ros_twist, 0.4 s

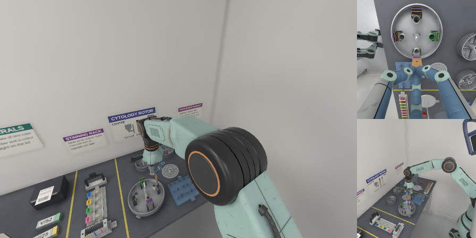R 508 275 187, 0 0 -100, 99 -12 0, 0, tips 0 -8 146, 7 3 147, -8 4 147. Base. Head -5 30. Camera 64 202 720, 87 -8 -49, -9 -100 0

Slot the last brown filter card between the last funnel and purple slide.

twist: {linear: {x: 0.000, y: -0.003, z: -0.037}, angular: {x: 0.00, y: 0.00, z: 0.00}}
gripper: {position: 0.000}
thumb: {thumb_x: 0.000, thumb_y: 0.000, thumb_z: 0.000}
index: {index_x: 0.000, index_y: 0.000, index_z: 0.000}
middle: {middle_x: 0.000, middle_y: 0.000, middle_z: 0.000}
cmd_vel: {linear: {x: 0.000, y: 0.000}, angular: {z: 0.000}}
head: {pan: 0.00, tilt: 0.00}
